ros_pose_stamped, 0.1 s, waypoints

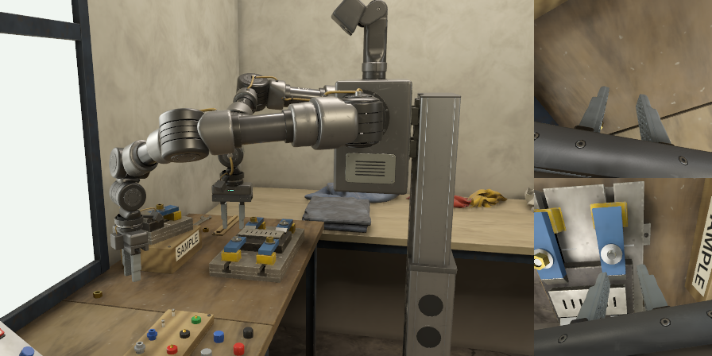R 432 62 119, 0 -1 -100, 99 16 0, 37. L 625 304 49, 2 -1 -100, -80 60 -2, 37. Base. Camera -5 1362 542, 24 -95 -21, -97 -25 -1
right_pose: {position: {x: 0.4319, y: 0.0616, z: 0.1190}, orientation: {x: 0.647, y: 0.762, z: -0.002, w: 0.004}}
right_gripper: {position: 0.0365}
left_pose: {position: {x: 0.6253, y: 0.3042, z: 0.0491}, orientation: {x: -0.449, y: 0.894, z: -0.007, w: 0.007}}
left_gripper: {position: 0.0369}
base: {forward: 0.0000, left: 0.0000, turn_left: 0.000}

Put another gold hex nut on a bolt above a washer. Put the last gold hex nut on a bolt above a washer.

right_pose: {position: {x: 0.4784, y: 0.0033, z: 0.1003}, orientation: {x: 0.454, y: 0.891, z: -0.005, w: 0.002}}
left_pose: {position: {x: 0.6782, y: 0.3406, z: 0.0413}, orientation: {x: -0.629, y: 0.777, z: -0.021, w: 0.023}}
